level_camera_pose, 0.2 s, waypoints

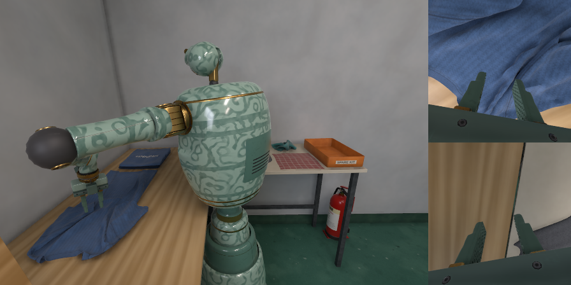R -51 391 1407, -11 98 14, 95 6 31, 43. L -486 457 670, -10 100 1, 77 7 64, 41. Base. Camera 1357, -1 31 95, 100 4 0
R487598602489598514595506531043 L378614418490600501577507564041 B500500500

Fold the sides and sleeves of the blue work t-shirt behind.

L382616427494600501586505550041
